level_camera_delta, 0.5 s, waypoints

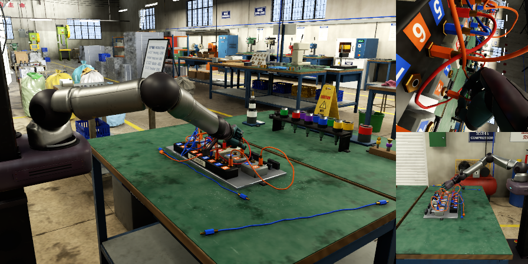R 189 421 1254, 80 56 21, -26 0 97, 0, tips 17 38 107, 19 54 110, 6 45 63, -10 43 56, -22 42 51. Base. Camera 510, 0 27 96, 100 0 0

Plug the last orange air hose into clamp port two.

R496513495499500501501t505528478i507473476m500500500r500500500l500500500 B500500500
